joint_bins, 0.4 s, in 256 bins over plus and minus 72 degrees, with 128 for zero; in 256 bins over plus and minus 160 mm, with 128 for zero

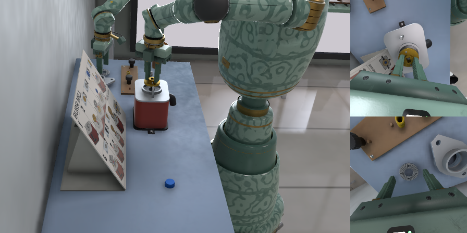R joints 82 43 -112 70 -107 67 -141, 520 -348 815, 0 0 -100, 49 87 0, 73. L joints 105 10 -119 95 119 -73 146, 430 18 946, -2 0 -100, -70 71 1, 23. Torso joints 368. Base. Camera 878 1327 1677, -32 -78 -54, -94 33 8

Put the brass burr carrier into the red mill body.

128 128 128 128 128 128 128 169 126 127 127 127 126 129 128 0 128 128 128 128
